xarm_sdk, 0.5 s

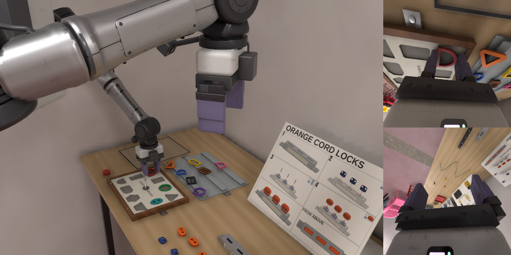R 599 -109 558, 0 0 -100, 0 100 0, 94. L 133 492 32, 0 1 -100, 64 77 1, 39. Base. Camera 757 -636 778, -34 85 -41, 93 36 -2
right.set_servo_cartesian([598.8, -109.1, 558.2, -180.0, 0.0, -180.0])
right.set_gripper_position(850)
left.set_servo_cartesian([132.9, 492.1, 31.6, 179.6, 0.0, 140.0])
left.set_gripper_position(352)
base.move(0.0, 0.0, 0.0)

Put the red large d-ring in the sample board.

right.set_servo_cartesian([598.8, -108.7, 558.0, -180.0, 0.0, -180.0])
left.set_servo_cartesian([133.3, 492.8, 27.9, 179.5, 0.0, 140.0])
left.set_gripper_position(492)
base.move(0.1, 0.0, 0.0)
